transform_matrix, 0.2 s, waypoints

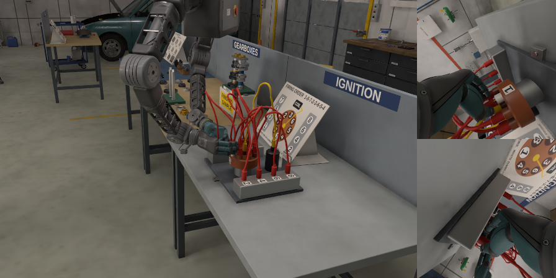R -88 134 886, -24 96 -14, -96 -26 -8, 12, tips 13 32 125, 22 60 127, 5 59 126, -12 53 122. L -177 245 936, -79 -60 -14, 60 -80 1, 24, tips 16 -27 124, 21 -67 126, 4 -66 125, -13 -67 121. Base. Camera -459 1467 1500, 27 -88 -39, -95 -30 2
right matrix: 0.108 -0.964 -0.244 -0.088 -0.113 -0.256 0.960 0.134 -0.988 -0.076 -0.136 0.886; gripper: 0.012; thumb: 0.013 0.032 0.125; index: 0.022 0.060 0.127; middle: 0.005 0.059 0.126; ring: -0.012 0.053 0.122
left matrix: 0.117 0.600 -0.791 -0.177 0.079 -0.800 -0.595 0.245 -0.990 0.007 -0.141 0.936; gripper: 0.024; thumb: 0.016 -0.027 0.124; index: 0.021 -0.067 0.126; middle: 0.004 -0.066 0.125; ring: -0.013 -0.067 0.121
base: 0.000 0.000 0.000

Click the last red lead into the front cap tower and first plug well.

right matrix: 0.112 -0.965 -0.236 -0.089 -0.116 -0.249 0.962 0.134 -0.987 -0.081 -0.140 0.884; gripper: 0.000; thumb: 0.020 0.071 0.106; index: 0.020 0.036 0.116; middle: 0.005 0.047 0.120; ring: -0.012 0.052 0.122
left matrix: 0.115 0.602 -0.790 -0.178 0.079 -0.799 -0.596 0.245 -0.990 0.006 -0.140 0.936; gripper: 0.026; thumb: 0.016 -0.026 0.124; index: 0.021 -0.067 0.125; middle: 0.003 -0.067 0.125; ring: -0.013 -0.067 0.122
